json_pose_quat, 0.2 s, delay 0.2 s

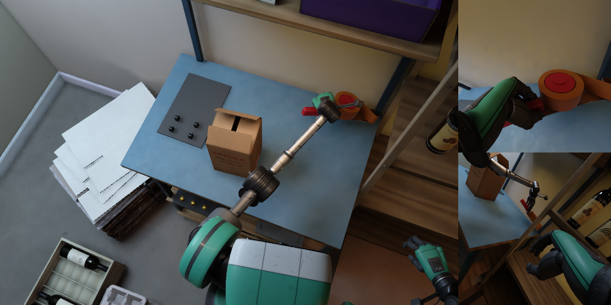R 397 -274 188, 25 27 -93, 64 67 37, 22, tips 15 28 125, 23 66 126, 7 66 126, -10 40 66, -22 39 59. L 747 180 116, 12 -16 -98, -76 -65 1, 15, tips 18 -28 124, 19 -58 126, 4 -58 125, -13 -58 121, -28 -58 109. Base. Camera -19 1 1448, 28 28 -92, 56 -82 -8
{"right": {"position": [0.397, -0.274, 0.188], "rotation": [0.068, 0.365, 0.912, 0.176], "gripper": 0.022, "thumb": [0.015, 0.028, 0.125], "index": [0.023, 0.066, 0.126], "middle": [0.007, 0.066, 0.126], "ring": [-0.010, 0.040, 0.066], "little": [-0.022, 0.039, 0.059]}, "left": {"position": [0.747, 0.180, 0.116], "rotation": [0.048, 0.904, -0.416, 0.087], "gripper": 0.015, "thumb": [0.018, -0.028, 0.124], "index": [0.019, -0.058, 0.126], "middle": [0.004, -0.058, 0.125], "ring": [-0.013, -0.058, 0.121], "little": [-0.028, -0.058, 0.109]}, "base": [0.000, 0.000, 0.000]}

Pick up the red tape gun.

{"right": {"position": [0.396, -0.274, 0.189], "middle": [0.007, 0.065, 0.126], "ring": [-0.010, 0.041, 0.065], "little": [-0.021, 0.040, 0.059]}, "left": {"position": [0.744, 0.167, 0.182], "rotation": [0.050, 0.903, -0.416, 0.093], "gripper": 0.001, "thumb": [0.017, -0.062, 0.110], "index": [0.020, -0.034, 0.115], "middle": [0.005, -0.047, 0.120], "ring": [-0.012, -0.056, 0.120]}}
